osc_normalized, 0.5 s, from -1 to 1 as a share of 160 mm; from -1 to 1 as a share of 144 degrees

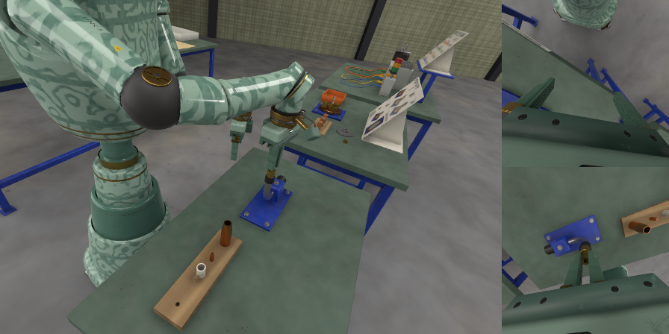R 524 -149 1012, 0 1 -100, -49 -87 -1, 13. L 403 84 895, 0 0 -100, 0 100 0, 110. Base. Camera 474 -693 1376, -1 81 -58, 98 11 14

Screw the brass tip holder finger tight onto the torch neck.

[0.002, 0.001, -0.001, 0.001, 0.005, -0.417, 0.82, 0.000, 0.000, 0.000, 0.000, 0.000, 0.000, -1.00, 0.000, 0.000, 0.000]
